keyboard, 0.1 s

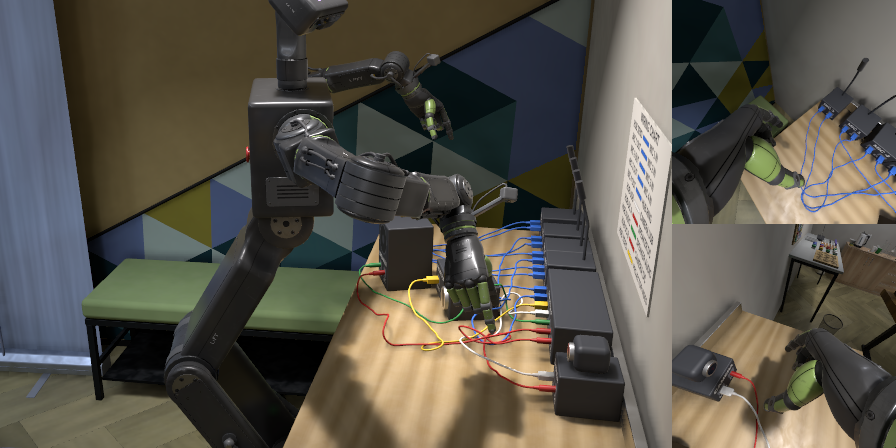R 271 617 1216, 39 92 -8, -25 2 -97, 58, tips 15 -3 124, 15 96 125, 7 44 74, -10 40 66, -22 39 60. L 282 501 2032, 31 84 -45, -55 -23 -80, 59, tips 15 3 124, 15 -97 125, 6 -44 74, -10 -40 66, -22 -39 60. Base. Camera 794, 0 35 94, 100 0 0

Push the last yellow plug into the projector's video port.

R> a12 r5 s23 x1 L> s1 x1
